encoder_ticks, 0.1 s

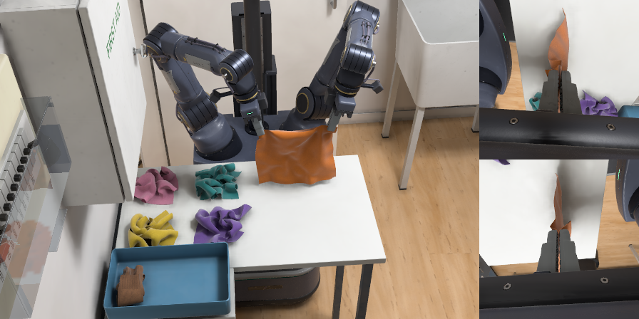R joints -27 17 17 78 -9 89 -46, 377 -4 1097, 0 25 -97, -100 1 0, 2. L joints 24 3 40 83 -8 96 -75, 378 199 1098, 0 -25 -97, 100 0 0, 2. Torso joints 395. Base. Camera 1709 -53 2169, -75 -1 -66, 3 100 -5
1742,2244,2242,2940,1941,3059,1529,2,2317,2086,2500,2987,1961,3146,1197,2,395,0,0,2048

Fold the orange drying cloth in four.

1751,2259,2237,2954,1937,3030,1519,0,2319,2102,2495,3003,1951,3116,1192,0,395,0,0,2048
